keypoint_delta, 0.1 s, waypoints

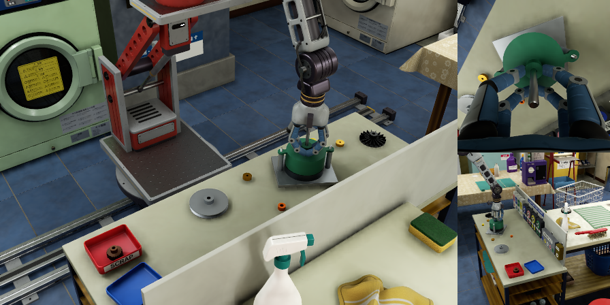R 211 814 1067, 0 100 0, 98 0 -18, 22, tips 18 -18 146, 18 19 146, -18 6 141, -18 -4 141. Base. Camera 911, 0 61 79, 100 0 0

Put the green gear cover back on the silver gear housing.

R500499500514499497486499502t500507497i500489496m500493497r500506497 B500500500
